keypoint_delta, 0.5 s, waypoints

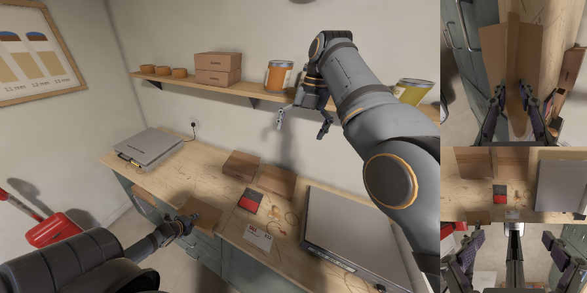R 251 248 406, 0 100 0, 87 0 -50, 106. L -129 760 386, 36 71 61, 36 -71 61, 24. Camera 764, 0 60 80, 100 0 0

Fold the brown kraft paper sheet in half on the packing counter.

R501501502499501500499501500 L497493495493511490505488510
